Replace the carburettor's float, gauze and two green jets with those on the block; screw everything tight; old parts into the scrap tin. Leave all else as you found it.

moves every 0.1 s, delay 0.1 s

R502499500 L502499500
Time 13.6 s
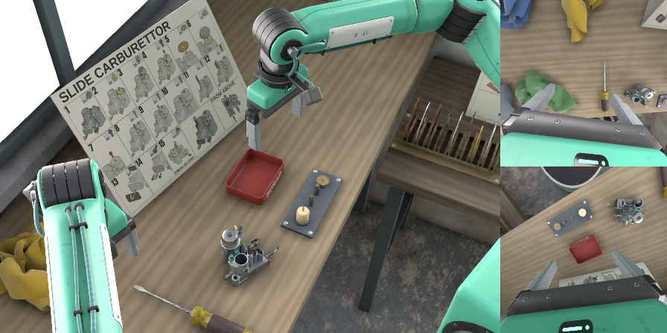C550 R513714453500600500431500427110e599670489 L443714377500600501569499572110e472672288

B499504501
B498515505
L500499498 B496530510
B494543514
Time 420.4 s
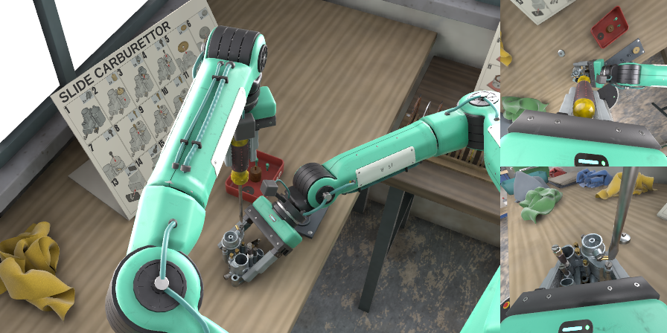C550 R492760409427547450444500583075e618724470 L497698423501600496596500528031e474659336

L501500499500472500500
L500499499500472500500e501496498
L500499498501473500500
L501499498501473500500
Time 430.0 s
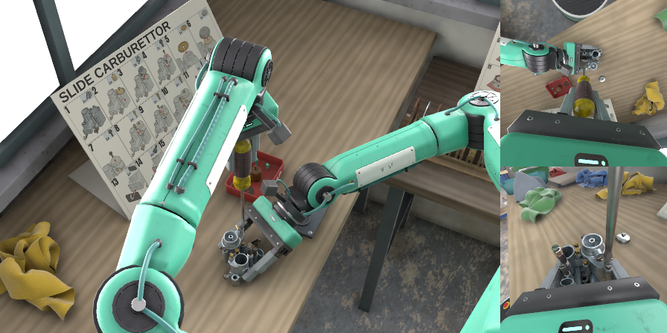C550 R492760409427547450444500583075e618724470 L497700423497600504422500437031e470666335

L500499498500448500500
L500499498500448500500
L500499498500448501500e506492502
L500499498500448501500
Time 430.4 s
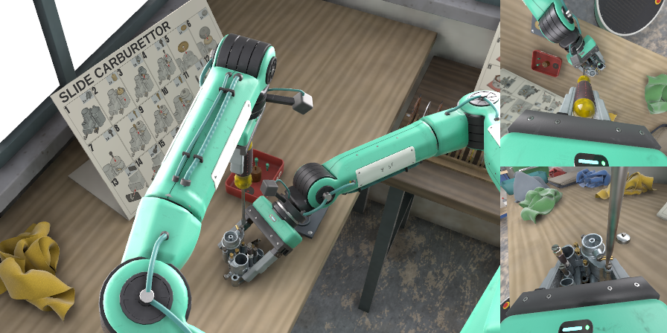C550 R492760409427547450444500583075e618724470 L497700423495600501489500401031e472663335

L500498498500448500500e506492502
L500499498500447500500
L501499498500447500500e505494502
L501501498500448500500
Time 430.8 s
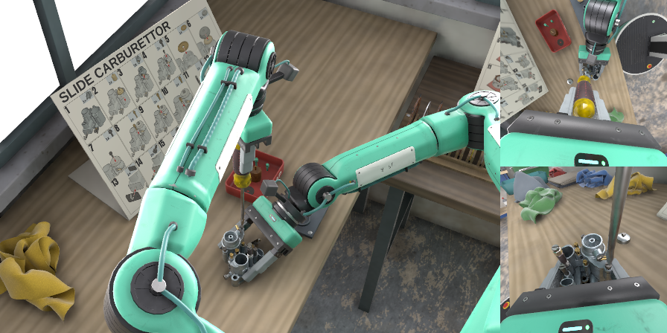C550 R492760409427547450444500583075e618724470 L498700423496600497563500422031e474659336

L500500498501448500500e504493500
L500500498501447500500
L501499498500447500500
L501500499500451500500e504494500
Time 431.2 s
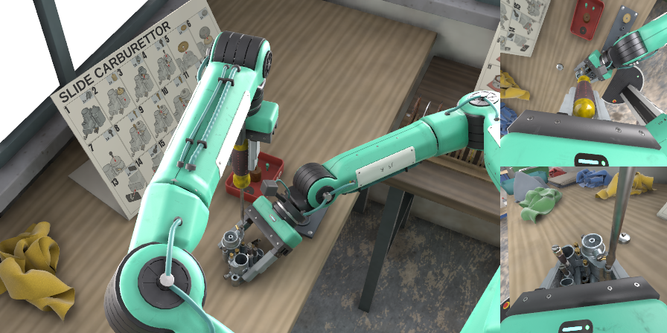C550 R492760409427547450444500583075e618724470 L498701423500600495600500490031e475657335

L501500499500470500500
L500499498
L499500498500498500500
L498500497
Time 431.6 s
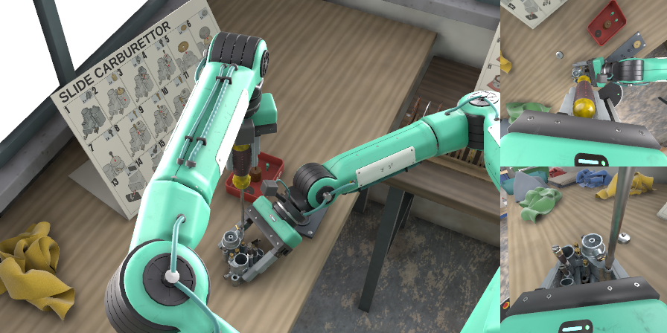C550 R492760409427547450444500583075e618724470 L498701423501600495598500518031e476655335

L498500497
L498500497
L500500498
L501501499
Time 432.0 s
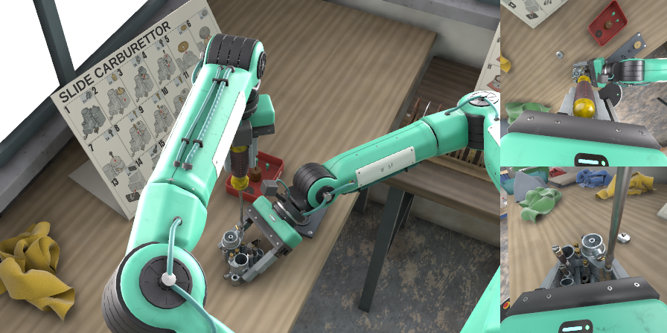C550 R492760409427547450444500583075e618724470 L497701422502600496598499518031e475655334

hold
hold
hold
L500499498500523500500
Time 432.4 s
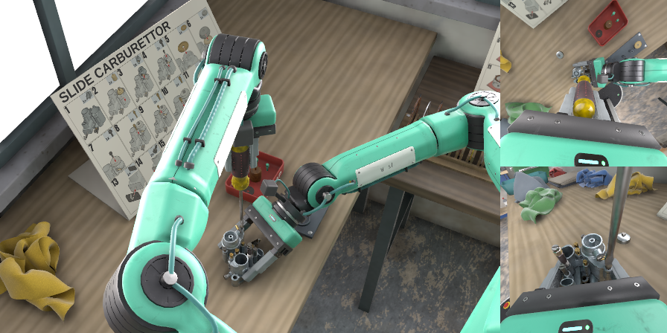C550 R492760409427547450444501583075e618724470 L497702422501600495598500518031e475655335

L500499499500545500500e498509503
L500499499500553500500
L500499499500553500500e498508503
L500499499500554500500
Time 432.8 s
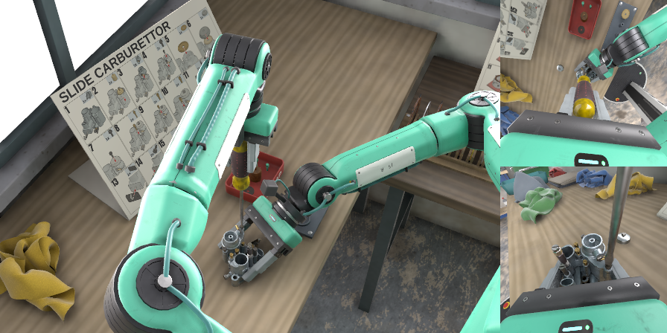C550 R492760409427547450444501583075e618724470 L497702423497600496585500447031e474659336

L500499499500553499500e496509501
L500499499500553499500
L501499499500554499500e496509500
L501499499500554500500
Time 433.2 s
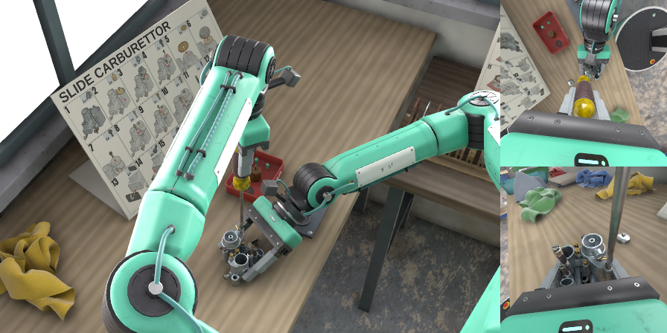C550 R492760409427547450444500583075e618724470 L497702423495600499521500402031e472662335

L501499499500554499500e495510500
L500499499500553499500
L501500499500553499500e495510500
L501500499500554499500
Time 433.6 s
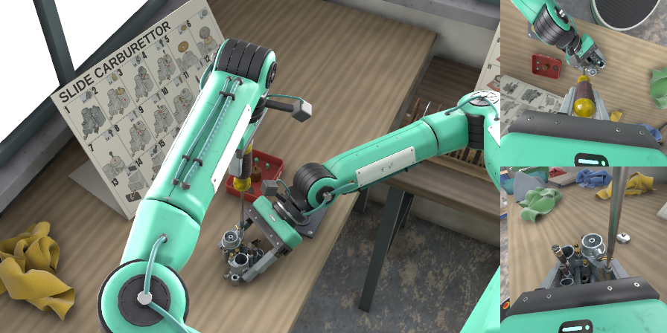C550 R492760409427547450444500583075e618724470 L497702423496600503444500417031e470666335

L501499499500554500500e497510502
L501499499500553500500
L501499499500549499500e498508501
L501496499500528499500
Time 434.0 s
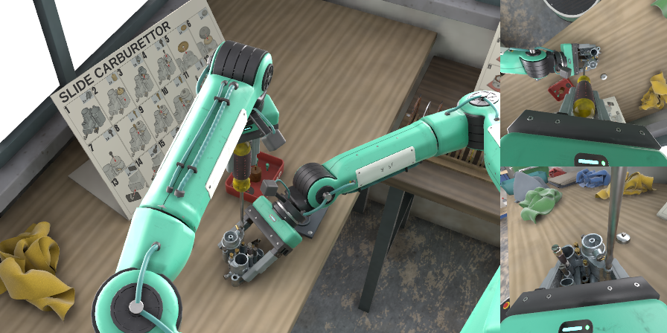C550 R492760409427547450444500583075e618724470 L497702423499600505402500481031e468669335

L501493498500501500500
L501494498500475500500
L500497499500457500500
L499499499500449500500e504492501
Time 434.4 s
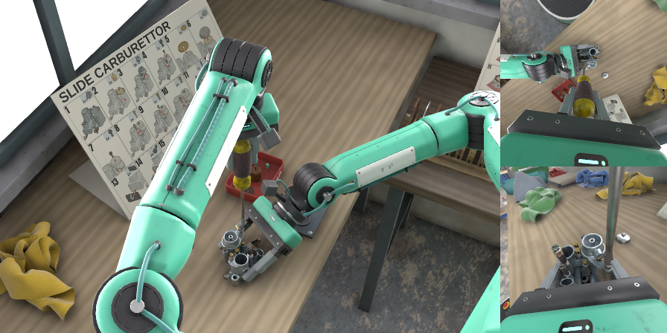C550 R492760409427547450444500583075e618724470 L497700423498600505411500454031e469668335

L499499498500447500500
L499498497500447500500e505491501
L500499498500448500500
L500498498500448501500e506492503
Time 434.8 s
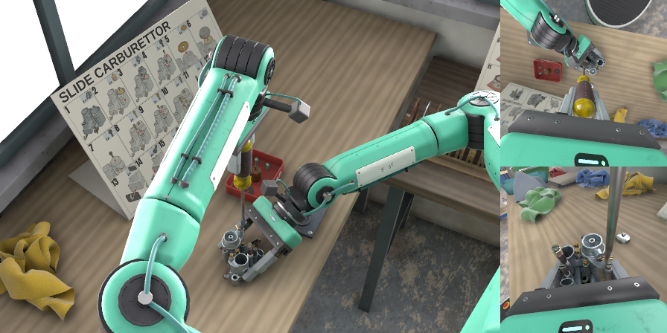C550 R492760409427547450444500583075e618724470 L497700423496600502470500405031e471664335

L501498498500448501500
L501499498500447500500e505494501
L500500498500447500500
L500499498500448500500e505493501
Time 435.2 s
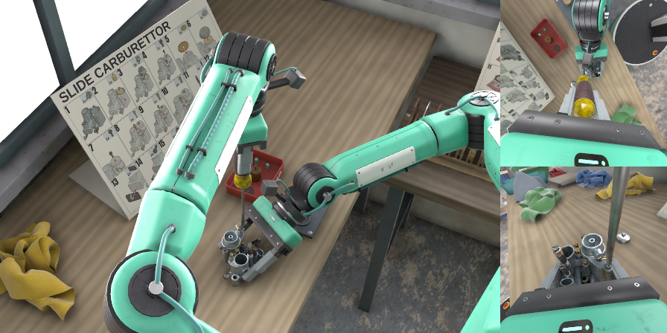C550 R492760409427547450444500583075e618724470 L497700423496600498547500412031e473660336

L501500498500448500500
L501500498501448500500e504494501
L501500498500448500500
L501499498500447500500e504493500
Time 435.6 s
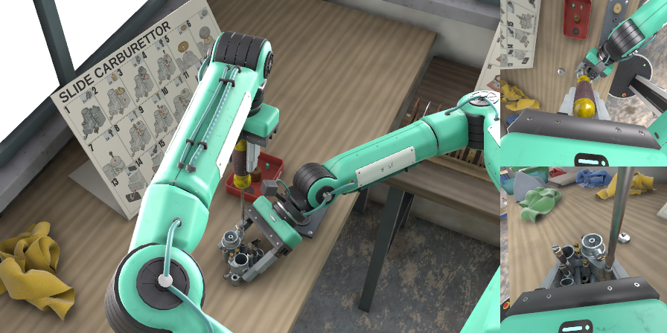C550 R492760409427547450444500583075e618724470 L498701423499600495596500471031e475657335

L501500499500451500500
L500500499500469500500
L500500498
L499500498
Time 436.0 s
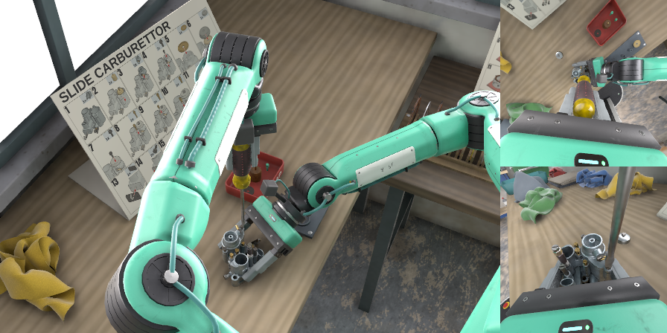C550 R492760409427547450444500583075e618724470 L498701423502600495598499517031e475655335

L498500497
L498500497
L498500497500500501500
L500501498
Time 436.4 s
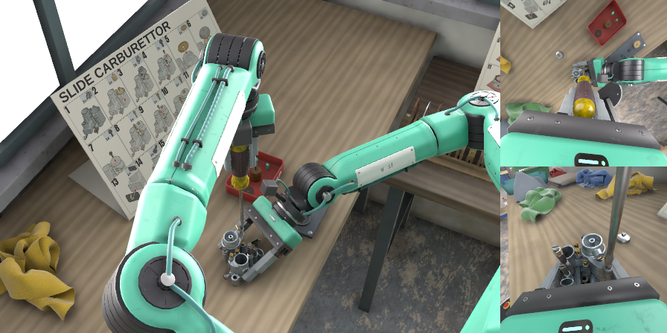C550 R492760409427547450444501583075e618724470 L497701422502600496599499517031e475656334

L501502499
hold
hold
hold
L500499499500522500500e501503503
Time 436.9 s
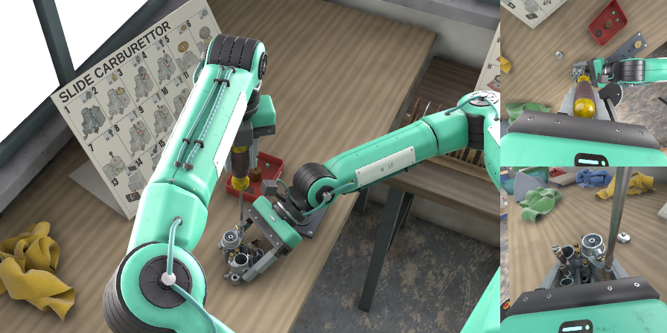C550 R492760409427547450444501583075e618724470 L497702422501600495599500517031e475656335

L500499499500544500500
L500499499500553500500e498509504
L500499499500554500500
L500499499500554499500e496510500
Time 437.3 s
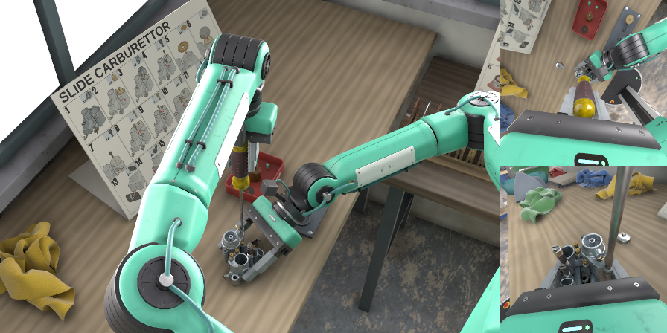C550 R492760409427547450444500583075e618724470 L497702423498600495590500456031e474659336

L500499499500553499500
L500499499500553499500e496509500
L501500499500554499500
L501499499500554499500e495509499
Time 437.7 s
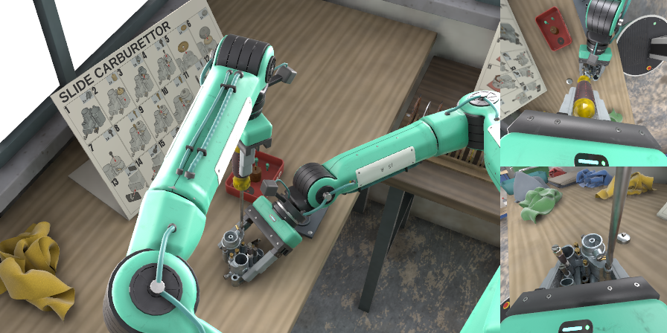C550 R492760409427547450444500583075e618724470 L497702423495600498531500405031e472662336

L501499499500554499500
L501500499500554499500e495510499
L501500499500553499500
L501499499500553499500
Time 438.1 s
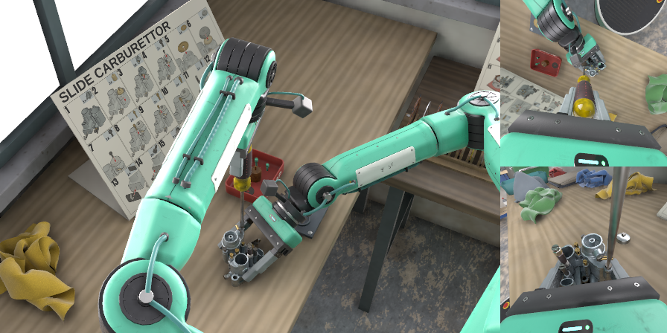C550 R492760409427547450444501583075e618724470 L497702423495600503452500412031e470666335

L501499499500554499500e496510500
L501500499500554499500
L501499499500549500500
L501496499500527500500
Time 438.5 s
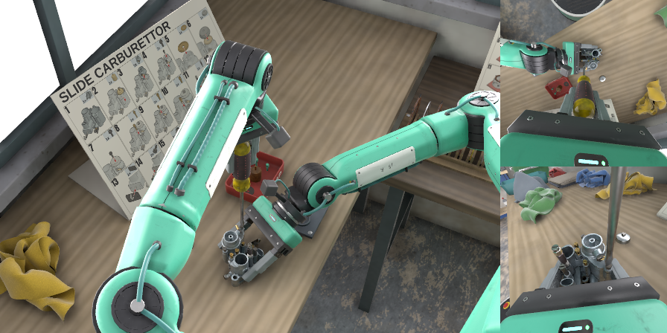C550 R492760409427547450444500583075e618724470 L497702423499600505404500473031e468670335

L500493498500501499500e501497500
L500494498500475500500e503491500
L500497498500457500500e504491501
L500499499500449500500
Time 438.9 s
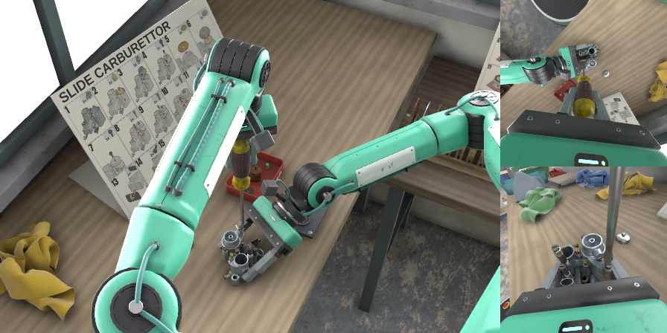C550 R492760409427547450444500583075e618724470 L497700423498600505407500463031e469667335

L500498498501448500500
L500498498500447501500e506491502
L500499498500447500500
L500499498500448500500e506492502
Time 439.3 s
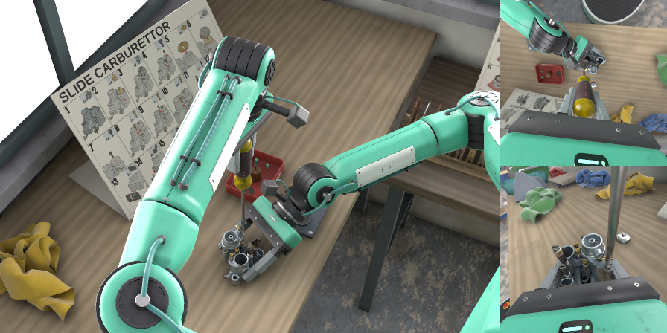C550 R492760409427547450444500583075e618724470 L497700423495600502461500408031e471664335

L499499498500448500500
L500498498500447500500e506492503
L501499498500447500500
L501499498500448500500e505493502
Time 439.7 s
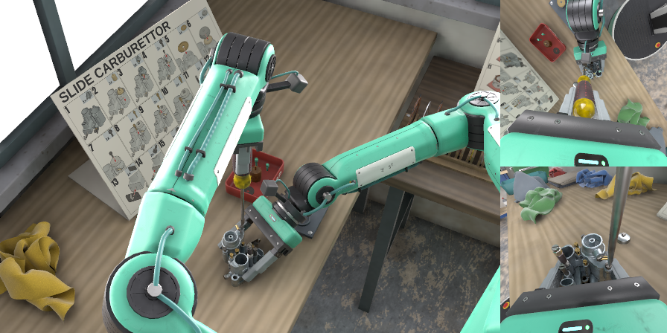C550 R492760409427547450444500583075e618724470 L497700423496600498538500408031e473660336

L501500498500448500500
L501500498500448500500e505494502
L501500498500448500500
L501499498500447500500e503494499
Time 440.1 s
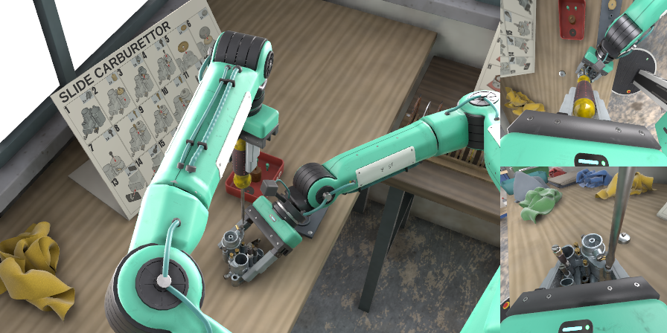C550 R492760409427547450444500583075e618724470 L498701423498600495592500461031e475657336

L501500498500451500500
L500500498500469500500
L500500499
L499500498
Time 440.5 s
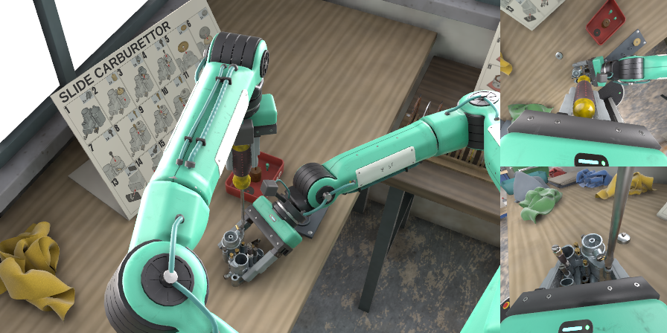C550 R492760409427547450444500583075e618724470 L498701423501600495598499517031e475656335

L498500497
hold
L498500497
L500501498500500501500
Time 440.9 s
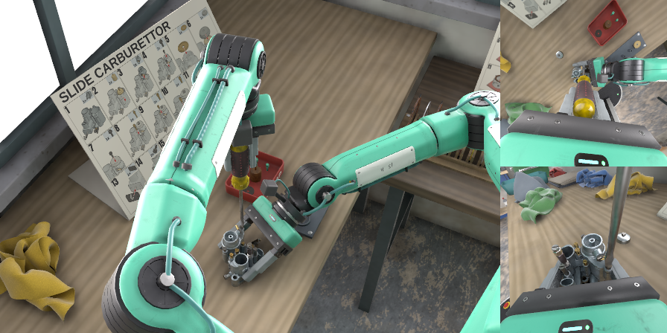C550 R492760409427547450444501583075e618724470 L497701422502600495598499517031e474656334

L501501499
L501500499
hold
hold
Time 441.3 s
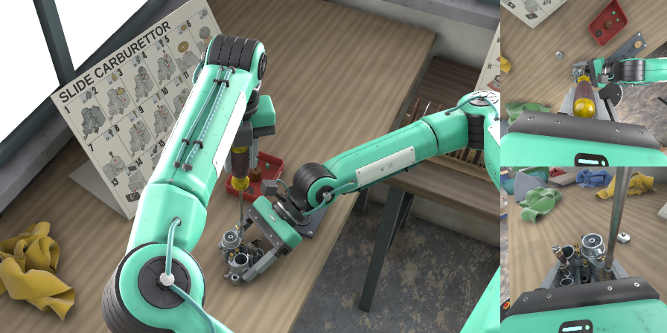C550 R492760409427547450444501583075e618724470 L497702422501600495598500517031e475656335

L500500499500522500500e501503503
L500499499500545500500
L501499499500553500500e499509504
L500500499500553500500
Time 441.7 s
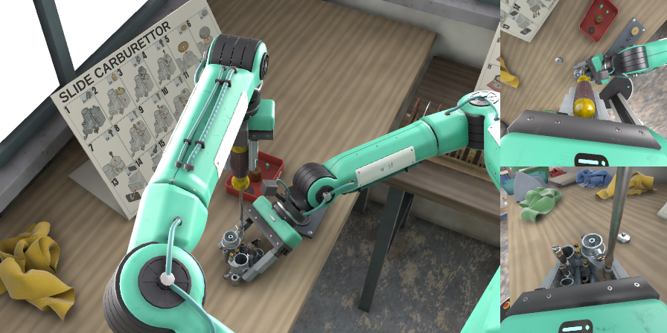C550 R492760409427547450444500583075e618724470 L497702422499600495597500475031e474658335

L500499499500554499500e497509502
L500499499500554499500
L500499499500553499500
L500500499500553499500e495509500
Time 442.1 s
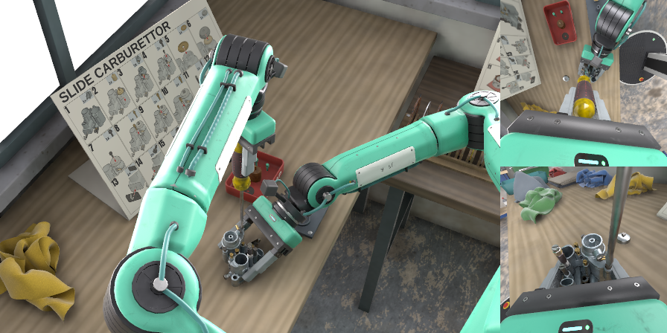C550 R492760409427547450444500583075e618724470 L497702423495600498549500413031e473662336

L501500499500554499500
L501499499500554499500
L501500499500554499500e495510499
L501500499500554499500
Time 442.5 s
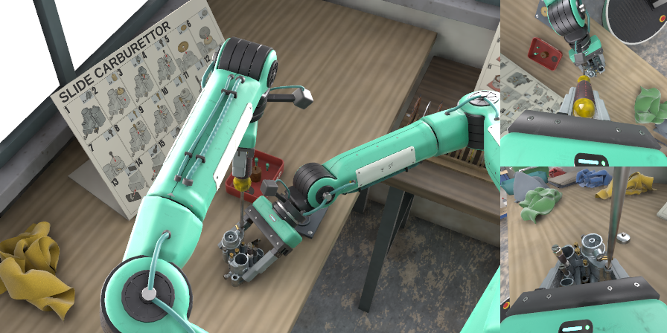C550 R492760409427547450444500583075e618724470 L497702423495600502471500404031e470665335

L501499499500553499500
L501500499500553499500e496510500
L501500499500554499500
L502499498500550499500
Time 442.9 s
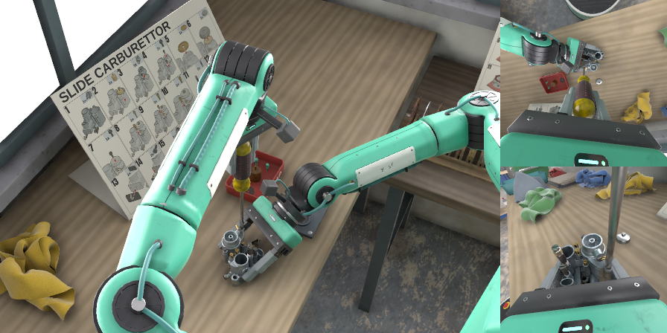C550 R492760409427547450444501583075e618724470 L497702423497600505411500455031e469668334

L501496498500527499500
L501493498500501499500
L500494499500475500500e504491501
L500497499500456500500e505489501
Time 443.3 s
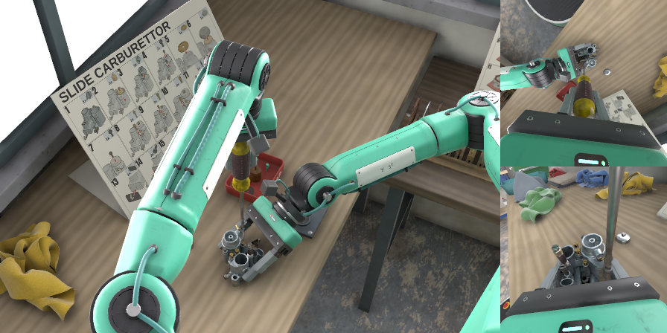C550 R492760409427547450444500583075e618724470 L497700423500600506402501479031e469668335

L500498498500448500500
L499498498500448500500
L499498498500448500500e505491502
L500499498500447500500
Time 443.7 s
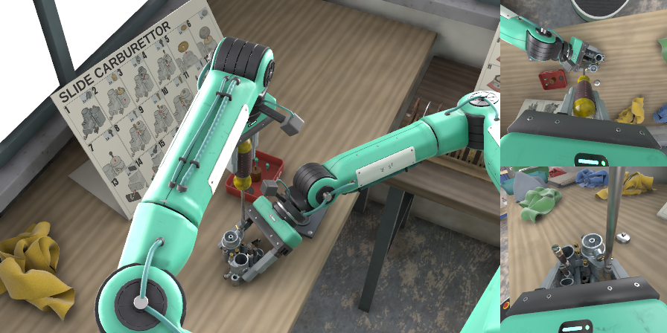C550 R492760409427547450444500583075e618724470 L497700423496600503443501418031e470665335

L500499498500447501500e506492503
L500499498500448500500
L501499498500448500500e506493503
L500500498500447500500
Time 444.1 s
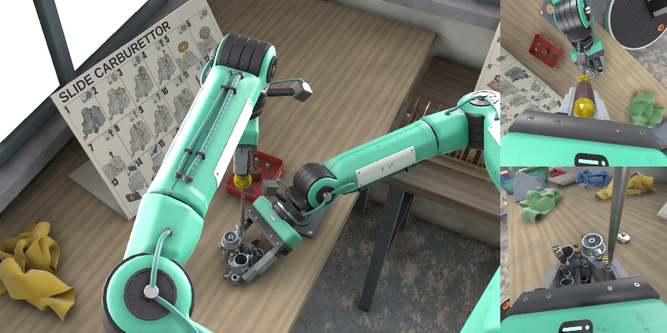C550 R492760409427547450444500583075e618724470 L497700423495600500519500402031e473661335

L501499498500447500500e506493502
L501500498500448500500
L501500498500448500500e505493501
L501499498500447500500
